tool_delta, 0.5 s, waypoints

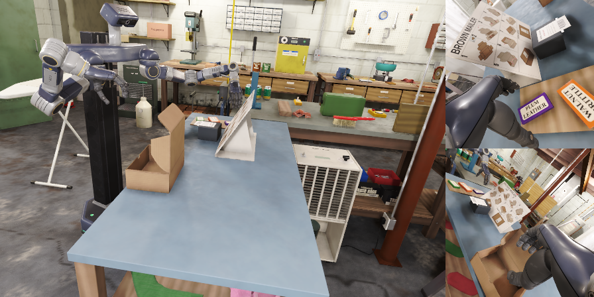R -381 265 1060, 30 94 17, 82 -35 46, 50, tips 15 14 124, 21 79 125, 4 80 125, -13 80 121, -27 82 109. L 93 441 1809, -1 100 1, -18 -1 98, 96, tips 15 11 123, 21 -105 124, 4 -105 125, -13 -106 122, -28 -104 103. Base. Camera 575, 3 38 92, 100 -7 0

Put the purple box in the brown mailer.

R500500500500500500501t500500500i500500500m500500500r500500500l500499500 L490464563501500501500t500500500i500500500m500500500r500500500l500500500 B500500500
